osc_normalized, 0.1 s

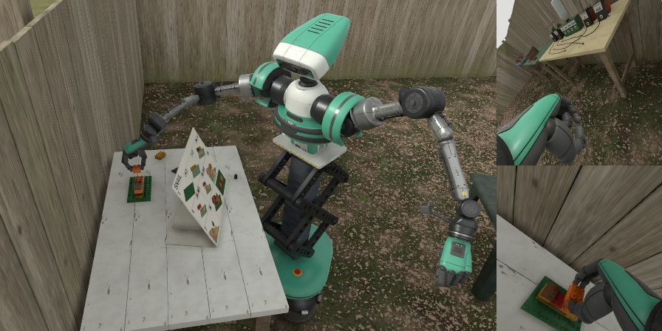R 646 -355 128, 0 0 -100, 87 -49 0, 26, tips 16 23 124, 25 63 125, 6 65 125, -10 43 56, -22 42 51. L 255 734 173, -2 0 -100, -90 -43 1, 0, tips 17 -37 106, 18 -57 108, 6 -43 74, -10 -40 66, -21 -39 59. Base. Camera 1157 872 1001, -57 -61 -55, -75 65 5

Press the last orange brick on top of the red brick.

[0.000, 0.000, -0.068, 0.000, 0.000, 0.000, 0.78, 0.000, 0.000, 0.000, 0.000, 0.000, 0.000, 0.000, 0.000, 0.000, 0.000, 0.000, 0.000, 0.000, 0.000, 0.000, 0.000, 0.000, 0.000, 0.000, 0.000, 0.000, 0.99, 0.000, 0.000, 0.000, 0.000, 0.000, 0.000, 0.000, 0.000, 0.000, 0.000, 0.000, 0.000, 0.000, 0.000, 0.000, 0.000, 0.000, 0.000]
